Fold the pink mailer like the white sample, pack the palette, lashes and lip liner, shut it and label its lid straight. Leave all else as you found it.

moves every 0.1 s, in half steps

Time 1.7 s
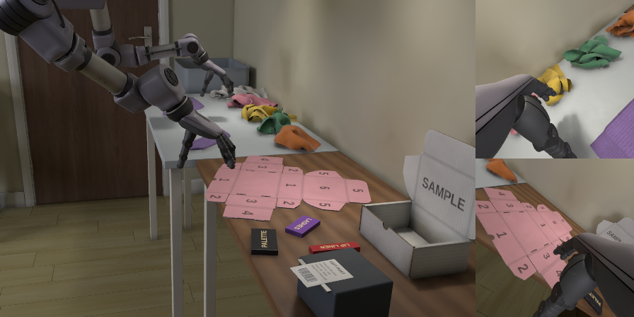C519 R484597527500600500597500526096t515488623i526605624m505606625r484606622l460602603e402507482 L483597737500600500403500475096t515512623i526395624m505394625r484394622l460398603e384556702

hold
Lm500502500
Lm500519499r501511501l501502501
Lm500544485r504542494l505524507
Li500501500m500555462r505563467l511553495
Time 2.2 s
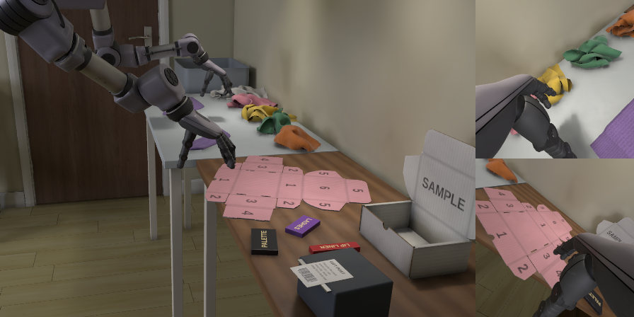C519 R484597527500600500597500526096t515488623i526605624m505606625r484606622l460602603e402507482 L483597737500600500403500475086t515512623i526395624m505427618r486422620l463412609e384556702

Lm500542456r504551447l512560467
Lm500518468r501523457l507539454
Lr500504479l502511465
Lm500501494r500501493l499499485
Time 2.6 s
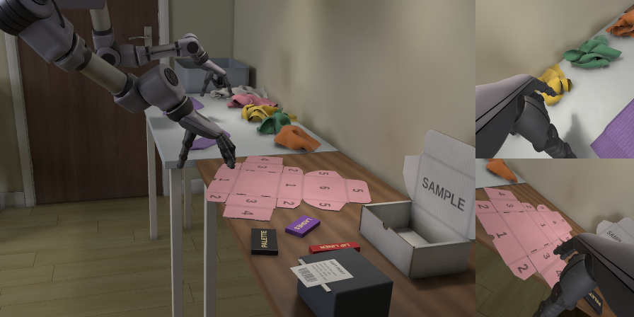C519 R484597527500600500597500526096t515488623i526605624m505606625r484606622l460602603e402507482 L483597737500600500403500475071t515512623i526396624m505456578r489460571l473463564e384556702

Lm500500496r500500495l500499494
Rm500498500 Ll500500496
Rm500481499r501490501l500498501 Lr500499498
Rm500456485r504458494l505476507
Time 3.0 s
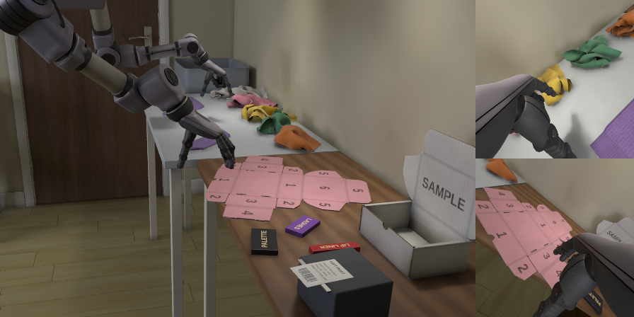C519 R484597527500600500597500526096t515488623i526605624m505594625r484600622l461600604e402507482 L483597737500600500403500475071t515512623i526396624m505456575r489460566l473462560e384556702

Rm500445462r505437467l511447495
Ri500499500m500458456r504448447l512439467
Rm500482468r501477457l507461453
Rr500496478l502489465
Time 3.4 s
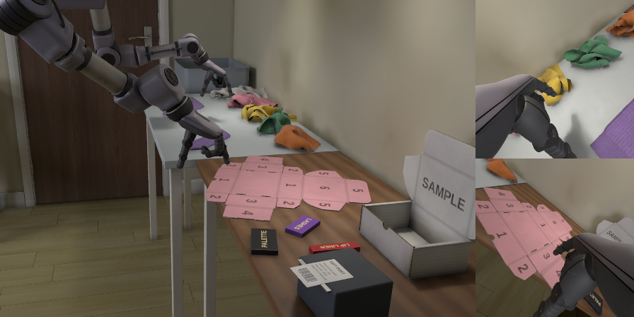C519 R484597527500600500597500526071t515488623i526604625m505544582r489539575l474536577e402507482 L483597737500600500403500475071t515512623i526396624m505456575r489460566l473462559e384556702

Ri500501500m500499494r500499493l499502485
Ri500499501m500500496r500500495l500501494 Li500501501
R514494518500494500500t500503501i499492501 L511494489500508500500t500497501i499508501
R533486546500484498500t500507501i499488501 L527486473500520498500t500493501i499511501
